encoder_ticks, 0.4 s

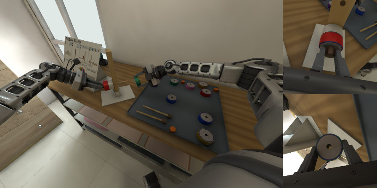R joints 80 60 -92 92 -61 28 68, 571 -202 88, 53 65 -55, -59 -19 -79, 56. L joints 75 16 -68 43 -60 74 -76, 597 17 97, -4 -82 -58, -100 4 1, 22. Torso joints 335. Base. Head -23 42. Camera 117 -33 415, 69 -29 -67, -39 -92 0
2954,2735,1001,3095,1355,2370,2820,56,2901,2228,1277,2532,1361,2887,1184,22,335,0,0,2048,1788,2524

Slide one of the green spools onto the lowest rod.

2841,2699,1115,3047,1529,2346,2707,46,2901,2228,1277,2533,1361,2886,1184,0,335,0,0,2048,1787,2524
